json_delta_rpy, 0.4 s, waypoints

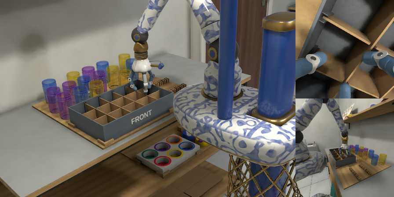R 464 43 98, 0 1 -100, 1 100 1, 57, tips 0 -37 146, 32 18 147, -32 19 147. Base. Camera -712 1104 803, 66 -61 -43, -70 -72 -5

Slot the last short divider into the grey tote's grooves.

{"arm": {"position": {"x": 4.9, "y": -1.4, "z": 0.7}, "rotation": {"roll": -0.1, "pitch": 0.0, "yaw": 0.0}, "grip": 0.41, "thumb": {"thumb_x": 0.0, "thumb_y": 0.7, "thumb_z": 0.0}, "index": {"index_x": 0.5, "index_y": -0.2, "index_z": -0.2}, "middle": {"middle_x": -0.6, "middle_y": 0.4, "middle_z": 0.6}}, "base": {"forward": 0.0, "left": 0.1, "turn_left": 0.0}}
